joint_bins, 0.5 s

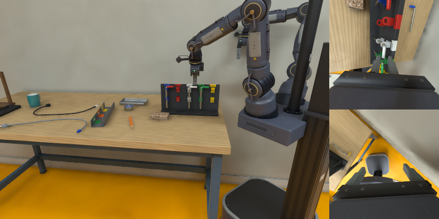R joints -10 12 11 92 -21 84 25, 412 -170 1151, 0 0 -100, 0 -100 0, 110. L joints 0 -3 -20 114 1 53 23, 378 311 1059, 26 -26 -93, 67 -65 37, 21. Torso joints 539. Base. Camera -471 1102 1335, 77 -52 -36, -57 -82 -3

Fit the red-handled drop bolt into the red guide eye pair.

128 128 128 128 128 128 128 255 153 182 115 56 162 153 83 48 128 128 128 128
